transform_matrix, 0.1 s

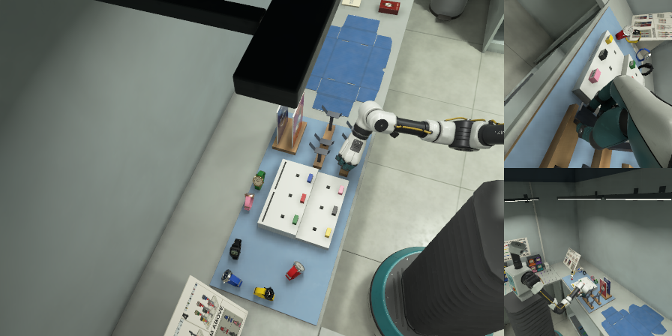R 477 -314 55, 23 -7 -97, 28 96 0, 3, tips 16 32 124, 16 57 125, 6 44 71, -10 40 64, -21 40 57. Base. Camera 676 464 1397, 10 -49 -87, -99 -7 -7
matrix: -0.932 0.278 0.231 0.477 0.270 0.961 -0.067 -0.314 -0.241 0.000 -0.971 0.055; gripper: 0.003; thumb: 0.016 0.032 0.124; index: 0.016 0.057 0.125; middle: 0.006 0.044 0.071; ring: -0.010 0.040 0.064; little: -0.021 0.040 0.057
base: 0.000 0.000 0.000

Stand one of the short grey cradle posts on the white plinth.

matrix: -0.933 0.278 0.229 0.480 0.269 0.961 -0.070 -0.310 -0.239 -0.004 -0.971 0.073; gripper: 0.000; thumb: 0.016 0.043 0.121; index: 0.018 0.048 0.122; middle: 0.006 0.044 0.069; ring: -0.010 0.040 0.061; little: -0.020 0.040 0.055
